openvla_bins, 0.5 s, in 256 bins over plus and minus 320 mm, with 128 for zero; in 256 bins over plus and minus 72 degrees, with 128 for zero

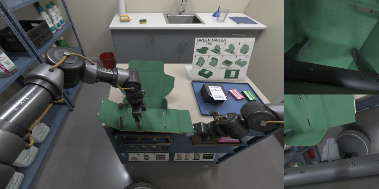R 236 203 616, -49 43 76, 86 36 35, 0. L -13 131 723, 11 67 73, 4 -74 67, 109. Base. Head 0 48. Camera 1520, 0 -67 -74

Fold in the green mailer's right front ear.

127 132 126 128 128 128 1 128 128 128 128 128 128 254 128 128 128 128 128
